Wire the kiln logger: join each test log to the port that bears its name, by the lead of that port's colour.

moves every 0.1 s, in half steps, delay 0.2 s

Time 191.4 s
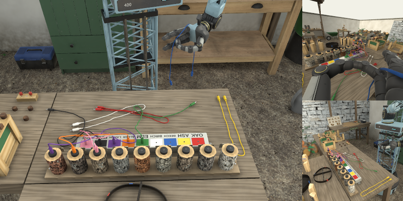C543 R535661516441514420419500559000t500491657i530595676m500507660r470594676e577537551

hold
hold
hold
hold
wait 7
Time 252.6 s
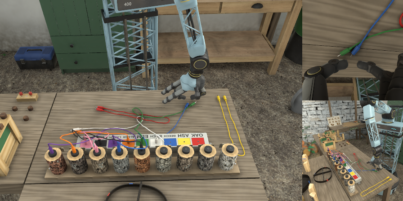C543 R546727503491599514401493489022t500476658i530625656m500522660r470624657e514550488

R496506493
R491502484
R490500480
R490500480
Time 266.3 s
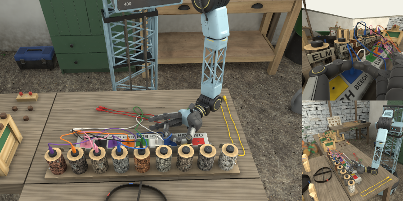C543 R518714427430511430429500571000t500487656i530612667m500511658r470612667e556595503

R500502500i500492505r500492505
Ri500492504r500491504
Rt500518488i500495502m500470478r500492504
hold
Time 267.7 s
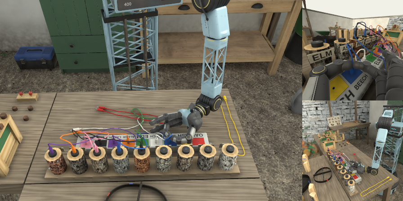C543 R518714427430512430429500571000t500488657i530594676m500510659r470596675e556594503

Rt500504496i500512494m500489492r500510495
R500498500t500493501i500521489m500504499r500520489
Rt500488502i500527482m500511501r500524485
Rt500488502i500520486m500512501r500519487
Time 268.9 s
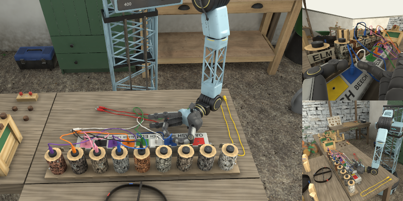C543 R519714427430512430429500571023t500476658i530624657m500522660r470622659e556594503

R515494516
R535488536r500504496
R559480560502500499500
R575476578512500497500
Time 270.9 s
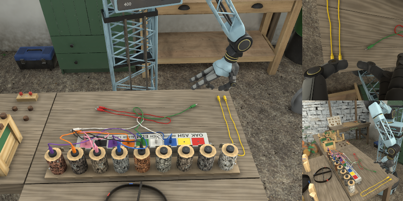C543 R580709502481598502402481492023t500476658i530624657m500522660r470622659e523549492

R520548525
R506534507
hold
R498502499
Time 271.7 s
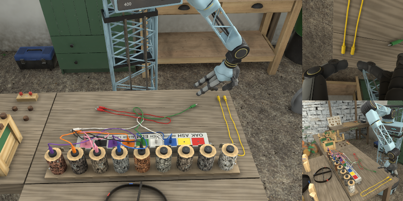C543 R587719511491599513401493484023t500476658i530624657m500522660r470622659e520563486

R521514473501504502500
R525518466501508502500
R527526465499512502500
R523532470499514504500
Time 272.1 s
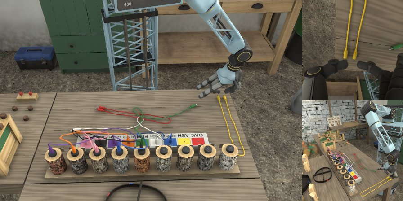C543 R591722507490599513401492487023t500476658i530624657m500522660r470622659e520566485

R517536480499510502500
R507536490
R503528495
R500518500
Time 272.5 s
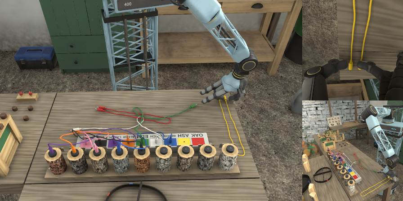C543 R595728502489598514401490494023t500476658i530624657m500522660r470622659e524574485

R500506506
R498502513
R498502523
R500504527
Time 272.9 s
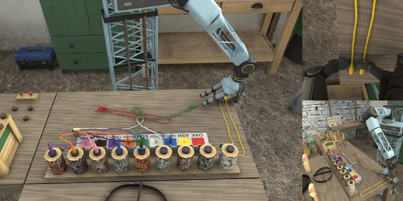C543 R595732501490599513401490495022t500476658i530624657m500522660r470622659e525577485

R499504525
R498506521
R498506513501500502500
hold
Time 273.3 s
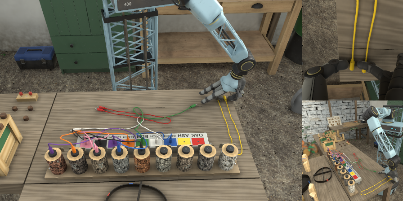C543 R595732506490599513401490495021t500477657i530624657m500521660r470622659e527576486

Rt500499502
Rt500498503
Rt500499502m500498500r500503498
Rt500503502m500495500
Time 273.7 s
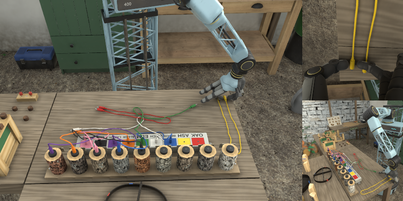C543 R595732507490599513401490495021t500477657i530624657m500521660r470622659e527576486

Rt500503501m500495500
Rt500503501m500495500
Rt500503501m500495500
Rm500495500
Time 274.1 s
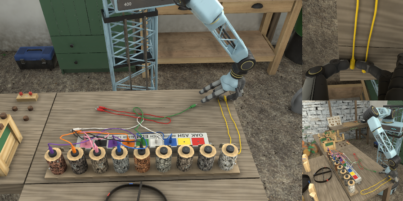C543 R595732507490599513401490495014t500480657i530624657m500517660r470624657e527576486

Rt500503501m500495500
Rt500498501m500499500
Rt500505497i500497503m500488493r500497503
Rt500513492i500493506m500477484r500493506
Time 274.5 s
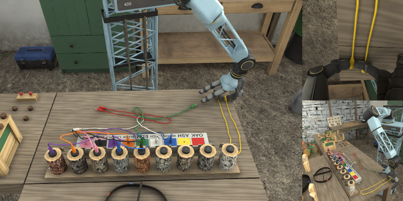C543 R595732508490599513401490495007t500482657i530624657m500513661r470625657e527576486

Rt500519488m500470477r500493506
Rt500518489i500492506m500472479r500492506
Rt500520489i500492506m500471479r500492506
Ri500492506r500492506
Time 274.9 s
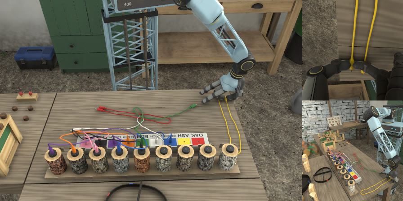C543 R595732508489599513401490495004t500483656i530619662m500510659r470619662e527576486

Rt500519489i500492505r500492505
Ri500492505m500470478r500492505
Ri500492505r500492505
Ri500492505r500492505
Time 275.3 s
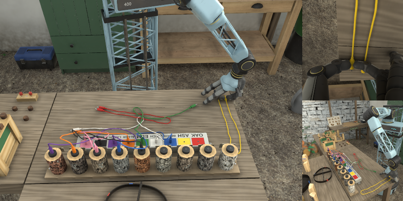C543 R595732508489599513401490495004t500484656i530609669m500511659r470608669e528576486

hold
hold
hold
R499488502
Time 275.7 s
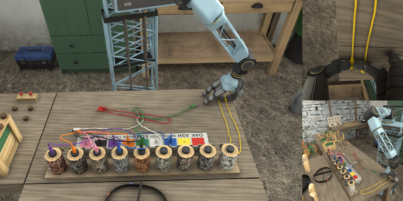C543 R595732508488598513401489495004t500484656i530607671m500511659r470600674e528576487

R498468499
R487440483497504503500e487444504
R472422462488508510500
R456428442475514520500
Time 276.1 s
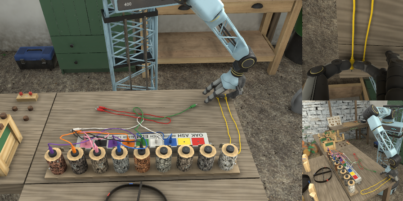C543 R594728507488598513401489495004t500484657i530601674m500511660r470600675e527574486

R443448427463520532500
R442464421456524536500
R441474419450526535500
R439478418445524533500
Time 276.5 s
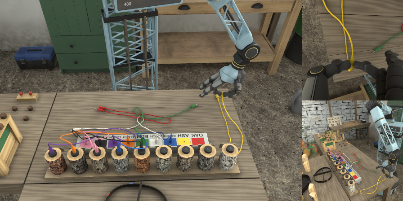C543 R585715496476597498403476508004t500484657i530601674m500511660r470600675e530557492

R441480417440522530500
R441484417438520529500
R439486418437518527500
R438486416436516523500
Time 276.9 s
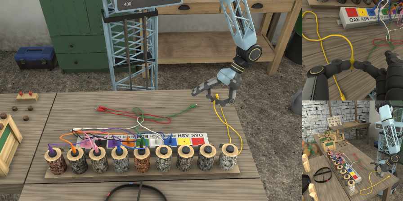C543 R572710478452583470414464537004t500484657i530601674m500511660r470600675e546553503

R438484416433512521500
R436488417433508520500
R436490417432506518500
R432494411438502516500
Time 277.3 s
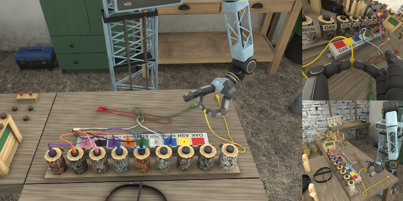C543 R557706457434549443427476564004t500484657i530601674m500511660r470600675e559562511

R430502410448498513500
R432518416463498509500
R439532428480498504500
R456536450
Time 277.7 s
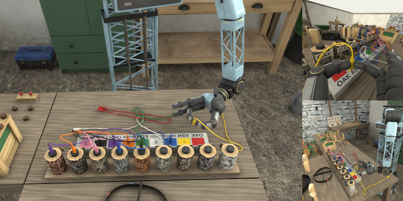C543 R542704438429517431430497571004t500484657i530601674m500511660r470600675e566580513

R474530474498498501500
R489518491
R497506497
hold
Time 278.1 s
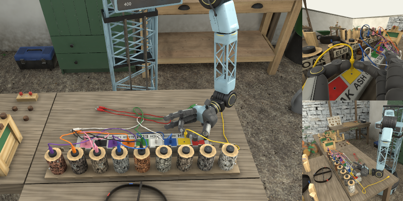C543 R534711429430512430430500571004t500484657i530601674m500511660r470600675e563592509

hold
hold
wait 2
R500500500498500501500
R500504500497500503500
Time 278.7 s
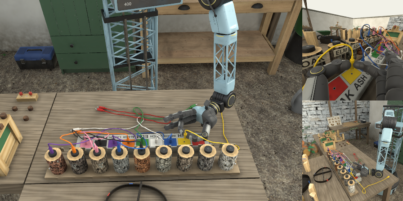C543 R534711429430513430429500571004t500484657i530601674m500511660r470600675e563593509

R501506502495500506500
R501508502495500506500
R500506500495500504500
R498508501
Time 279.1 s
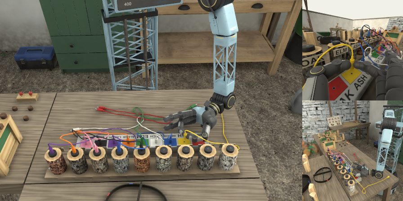C543 R534712429430510430429500571004t500484657i530601674m500511660r470600675e563596509

R500510500
R499510498
R497510497
R497508497
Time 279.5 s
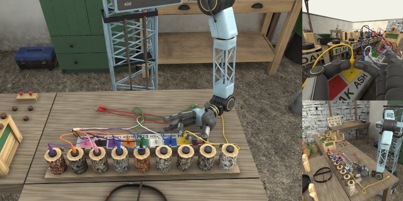C543 R534714429429507430429500571004t500484657i530601674m500511660r470600675e563599510

R500508500
R503508503
R503510503
R503512503
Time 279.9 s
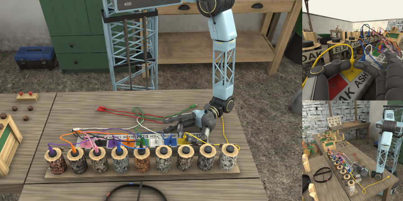C543 R533715428429507430429500571004t500484657i530601674m500511660r470600675e563601510

R503514503
R502518501
R502518501
R502522501i500499500m500469475r500499500
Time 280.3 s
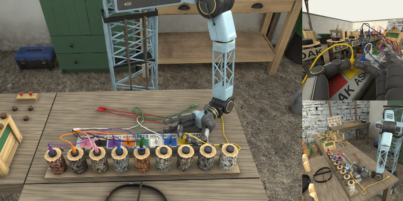C543 R534717428429507430429501571004t500484657i530601674m500511660r470600675e563602510

R502526501499500504500
R501502498501500502500
R500498500499500504500i500497501r500497501
R500496500
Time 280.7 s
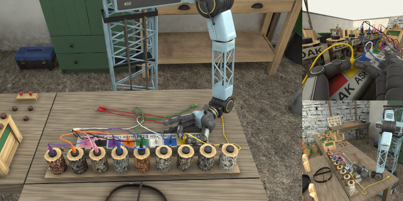C543 R534718428430509429429502571004t500484657i530600674m500512661r470599675e562602509

Ri500496502r500497501
hold
hold
R501496502496502507500
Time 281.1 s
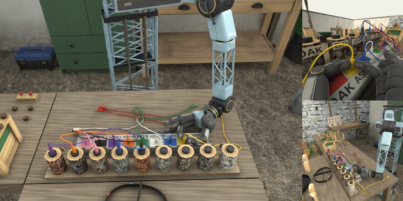C543 R534718429430510429429501570004t500484657i530597676m500512661r470596676e563601509

R501494502
hold
hold
R500498500497500505500
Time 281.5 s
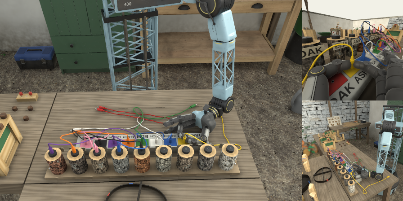C543 R534718429430509429429501571004t500484657i530595676m500512661r470595676e563601509

hold
hold
R500504500
R500510500
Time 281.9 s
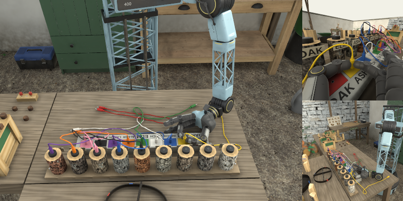C543 R534718429430508429429501570004t500484657i530595677m500512661r470595676e563602510

R500512500
hold
R500514500
hold
hold
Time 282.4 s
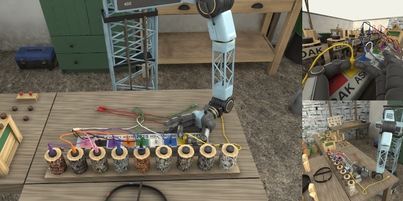C543 R534718429430508429429501570004t500484657i530595677m500512661r470595676e563602510

hold
hold
hold
R501504502t500514491m500475482
R501500502t500505497m500490495
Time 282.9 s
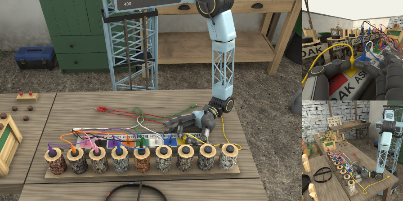C543 R534718429430509429429502570004t500484657i530595677m500512661r470595676e563602509

R502498501t500499500m500500501
Rm500501500
R500500500t500499500
R501500502t500499500m500501499
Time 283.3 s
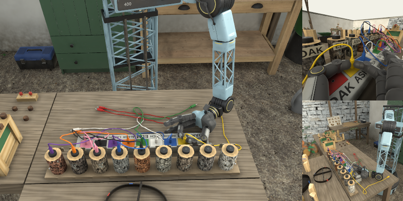C543 R534718429430509429429501570005t500484658i530595677m500512662r470595676e563602510

R512498513t500497500m500503499
R527494528t500493500i500510495m500508499r500510495
R551486554502500501500t500492500i500517491m500509499r500519489
R568478576508502500500t500495500i500521487m500506499r500520488
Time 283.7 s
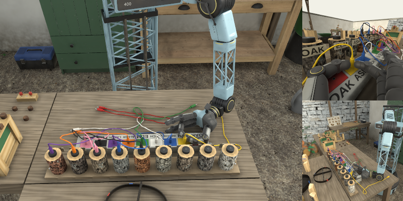C543 R536717431430507429429500570009t500482658i530595676m500515661r470595676e564603510

R571478588526502495500i500518487r500519487
R565480587545502489500i500511492r500513491
R558482583558500483500i500508493r500508494
R551484581565498481500i500505496r500504497
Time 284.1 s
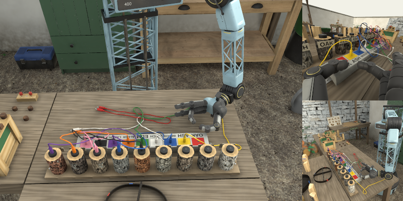C543 R550713447430518431429493570022t500476657i530618663m500522660r470618662e569594516

R549484582569494480500
R548486586572490477500i500502498
R547488588573486472500
R547488588572484469500r500501499
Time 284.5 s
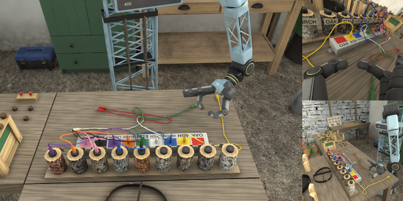C543 R562711466437556446424471558023t500476658i530625657m500522660r470624658e562568511

R546490587569480465500i500504497
R545494585565478465500i500503497
R543498583562476461500i500503497
R544502585559474458500r500502498
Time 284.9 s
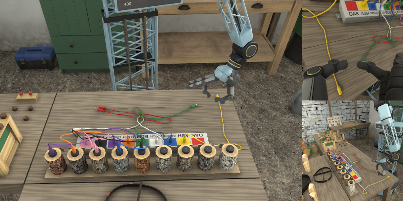C543 R572710486459588475411467530023t500476658i530623658m500522660r470623658e543551502

R542512581551478460500
R541532576537484469500
R534546559524490476500
R518546532513494488500
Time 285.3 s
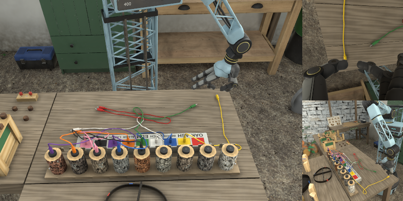C543 R582711504486599506401485504023t500476658i530625657m500522660r470623659e521552490

R502534508
hold
R499504498
hold
